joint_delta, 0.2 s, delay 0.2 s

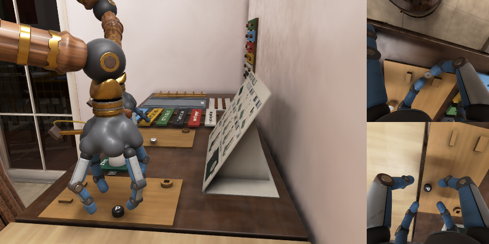R joints 55 55 -104 85 55 -76 -17, 653 -294 65, 0 0 -100, 57 82 0, 90, tips 0 -61 179, 49 0 179, 0 49 179, -49 0 179. L joints 52 63 -131 102 46 -64 43, 495 220 8, 3 6 -100, -87 49 0, 26, tips 0 23 163, 146 0 158, 0 -23 163, -146 0 158. Torso joints 563. Base. Camera 863 -802 390, -11 95 -30, 99 11 -1

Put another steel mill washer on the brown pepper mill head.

R500499499498499502499462t500521500i480500500m500480500r520500500 L499499499498499501500503t500501502i500500500m500499501 B500500500
